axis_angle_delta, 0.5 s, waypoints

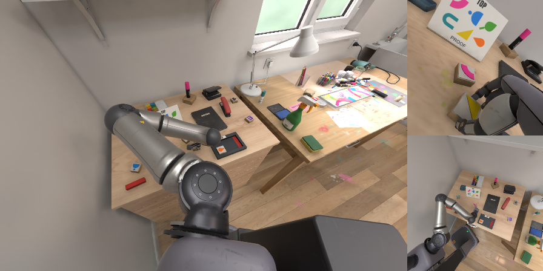R 146 -466 825, 19 8 -98, 38 -93 0, 22, tips 13 15 104, 13 62 105, 5 36 59, -8 33 53. Base. Head -83 52. Camera 59 -77 1408, 7 -61 -79, -99 -12 0

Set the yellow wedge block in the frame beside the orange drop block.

position: -3.3 -0.2 5.5; rotation: 0.00 0.00 1.00 37.9; gripper: 0.7; thumb: 0.1 1.8 -0.4; index: 0.2 -1.7 -0.4; middle: 0.0 0.0 -0.4; ring: 0.0 0.0 -0.3
base: 0.0 0.0 0.0
